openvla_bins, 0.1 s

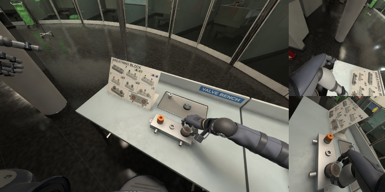R 243 190 598, 1 69 73, -46 -64 61, 29, tips 14 17 124, 15 77 125, 6 45 62, -10 43 56, -22 41 51. L -364 -123 324, 35 -4 94, 90 -25 -35, 96, tips 15 12 123, 21 -106 124, 4 -106 125, -13 -107 122, -28 -104 102. Base. Camera 661, 0 -68 -73

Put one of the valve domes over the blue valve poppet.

128 128 128 129 155 157 37 128 128 128 128 128 128 128 128 128 128 128 128 128 128 128 128 128 128 128 128 128 255 128 128 128 128 128 128 128 128 128 128 128 128 128 128 128 128 128 128
